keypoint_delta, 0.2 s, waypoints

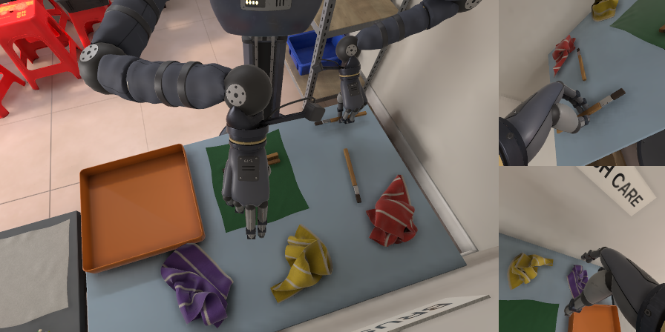R -2 524 187, 0 100 0, -3 0 -100, 96, tips 15 -12 123, 24 105 124, 6 106 125, -10 40 66, -21 39 59. L 289 812 593, 0 100 0, -27 0 96, 8, tips 15 -34 124, 24 -57 125, 7 -57 126, -10 -42 56, -22 -42 51. Base. Camera 847, -3 89 45, 100 3 0

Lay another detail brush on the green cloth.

R500500500t500500500i500500500m499500500r500500500l500500500 L481490480502500493497500509t502486496i498507498m499507497r500500500l500500500
